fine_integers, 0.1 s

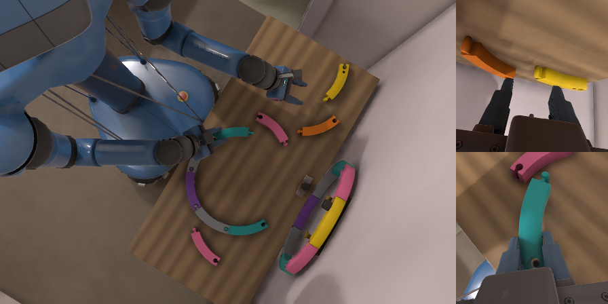R 362 71 55, 32 59 -75, 88 -48 0, 28. L 479 325 83, 65 30 -70, -41 91 0, 47. Base. Camera 461 -7 1462, -3 4 -100, 79 61 0
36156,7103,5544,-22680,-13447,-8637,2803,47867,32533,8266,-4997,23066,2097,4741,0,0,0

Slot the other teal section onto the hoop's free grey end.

36074,7043,4913,-22706,-13348,-8776,0,47856,32528,8273,-4996,23065,2098,4741,-4,15,2
